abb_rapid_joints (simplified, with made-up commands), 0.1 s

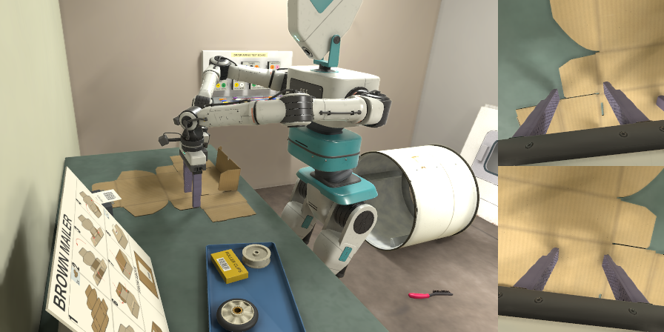R joints 103 32 -115 97 -91 66 -114, 518 -152 17, 19 0 -98, -1 -100 0, 83. L joints 96 10 -109 57 108 -75 43, 578 61 29, 0 -8 -100, -2 -100 8, 84. Torso joints 349. Base. Camera 883 1075 554, -41 -83 -37, -90 43 4
T_ROB_R: MoveAbsJ [102.6,32.2,-115.1,97.1,-91.4,66.1,-114.4], v10, fine, tool0;
T_ROB_R: g_MoveTo 83.3;
T_ROB_L: MoveAbsJ [96.0,9.6,-108.9,56.9,108.4,-75.5,43.0], v10, fine, tool0;
T_ROB_L: g_MoveTo 84.3;
Set_torso [349.5];
Set_base [0.0,0.0,0.0];

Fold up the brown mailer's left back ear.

T_ROB_R: MoveAbsJ [101.0,31.7,-116.1,96.3,-92.4,64.9,-114.3], v100, fine, tool0;
T_ROB_R: g_MoveTo 83.6;
T_ROB_L: MoveAbsJ [95.4,8.8,-108.8,55.1,108.5,-75.7,42.2], v80, fine, tool0;
Set_torso [348.3];
